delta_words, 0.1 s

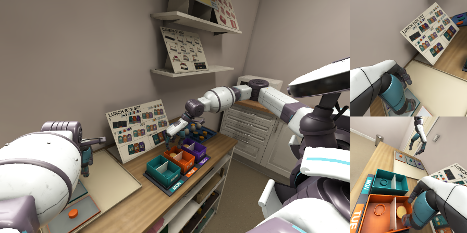R 31 524 746, 2 100 1, -94 2 -34, 22, tips 21 29 153, 22 88 155, 9 54 92. L -328 473 495, 0 100 0, 41 0 -91, 43, tips 22 -26 153, 34 -90 155, 9 -90 154. Base. Camera 628, 3 41 91, 100 -7 0

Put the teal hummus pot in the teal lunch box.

R right 10 up 13 away 18 open 12t500491500i499509500m500500500 L right 0 open 1t500500500i500500499 B500500500
